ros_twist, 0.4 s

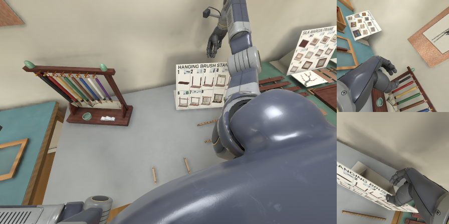R 510 -576 301, -45 22 -87, 78 -38 -50, 35, tips 15 22 125, 24 72 126, 7 72 126, -10 40 66, -22 39 60. L 510 381 339, 76 -65 -3, -65 -76 2, 22, tips 15 -29 124, 24 -65 125, 6 -65 125, -10 -41 66, -21 -39 60. Base. Head -30 57. Camera 93 -36 673, 46 -27 -84, -51 -86 0

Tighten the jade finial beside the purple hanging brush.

right_twist: {linear: {x: -0.025, y: 0.018, z: -0.054}, angular: {x: 0.00, y: 0.00, z: -0.02}}
right_gripper: {position: 0.020}
right_thumb: {thumb_x: 0.000, thumb_y: 0.021, thumb_z: 0.000}
right_index: {index_x: 0.000, index_y: -0.021, index_z: 0.000}
right_middle: {middle_x: -0.001, middle_y: -0.020, middle_z: 0.000}
right_ring: {ring_x: 0.000, ring_y: 0.000, ring_z: 0.000}
right_little: {little_x: 0.000, little_y: 0.000, little_z: 0.000}
left_twist: {linear: {x: 0.000, y: 0.000, z: 0.000}, angular: {x: 0.00, y: 0.00, z: 0.00}}
left_gripper: {position: 0.022}
left_thumb: {thumb_x: 0.000, thumb_y: 0.000, thumb_z: 0.000}
left_index: {index_x: 0.000, index_y: 0.000, index_z: 0.000}
left_middle: {middle_x: 0.000, middle_y: 0.000, middle_z: 0.000}
left_ring: {ring_x: 0.000, ring_y: 0.000, ring_z: 0.000}
left_little: {little_x: 0.000, little_y: 0.000, little_z: 0.000}
cmd_vel: {linear: {x: 0.000, y: 0.000}, angular: {z: 0.000}}
head: {pan: 0.00, tilt: 0.00}
